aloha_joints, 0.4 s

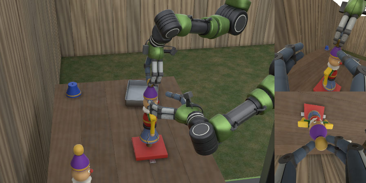R joints -30 18 89 -35 -106 -79, 556 -6 328, 14 17 -98, -22 97 14, 23, tips 0 -19 146, 12 21 146, -12 21 146. L joints 19 9 63 83 -110 -20, 549 133 328, 62 -79 0, -79 -62 0, 75, tips 0 47 146, 12 -45 147, -12 -45 147. Torso joints 836. Base. Camera 788 1139 991, -13 -84 -52, -99 15 0
[0.328, 0.151, 1.097, 1.454, -1.915, -0.346, 0.60, 0.000, 0.047, 0.146, 0.012, -0.045, 0.147, -0.012, -0.045, 0.147, -0.521, 0.318, 1.548, -0.609, -1.841, -1.373, 0.18, 0.000, -0.019, 0.146, 0.012, 0.021, 0.146, -0.012, 0.021, 0.146, 0.836, 0.000, 0.000, 0.000]

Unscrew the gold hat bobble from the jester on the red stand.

[0.328, 0.150, 1.099, 1.454, -1.916, -0.346, 0.60, 0.000, 0.047, 0.146, 0.012, -0.046, 0.147, -0.012, -0.046, 0.147, -0.487, 0.273, 1.614, -0.523, -1.610, -1.782, 0.04, 0.000, 0.000, 0.138, 0.012, 0.008, 0.143, -0.012, 0.009, 0.143, 0.836, 0.000, 0.000, 0.000]
